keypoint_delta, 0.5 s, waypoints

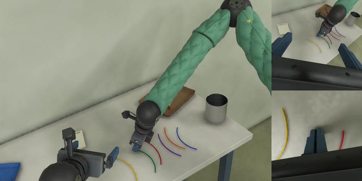R -78 869 834, -30 95 12, 37 0 93, 3. L -167 597 579, 19 44 88, 97 5 -23, 110. Camera 884, -5 58 82, 100 9 0

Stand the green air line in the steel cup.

R500399500501500504497500495 L500500500501499500501499500
